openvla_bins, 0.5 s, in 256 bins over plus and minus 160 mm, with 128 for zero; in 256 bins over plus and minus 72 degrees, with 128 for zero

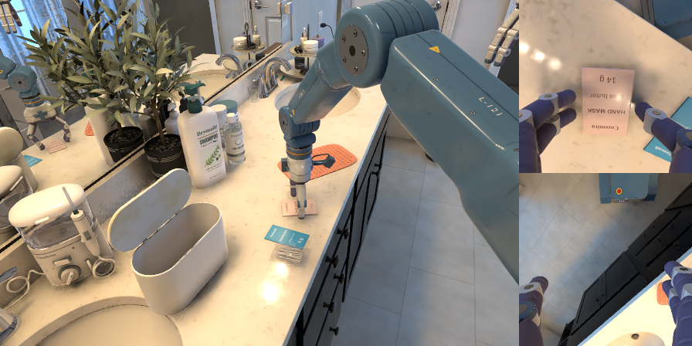R 560 -258 733, 7 82 57, -94 25 -23, 126, tips 0 -75 146, 12 74 147, -12 74 147. L 102 73 876, 7 81 59, 0 59 -81, 66, tips 0 42 145, 12 -41 147, -12 -41 146. Camera 1493, -7 -81 -58

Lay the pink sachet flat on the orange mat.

128 129 128 128 128 128 255 128 128 128 128 128 128 128 128 128 129 130 130 128 128 128 133 128 128 128 128 128 128 128 128 128
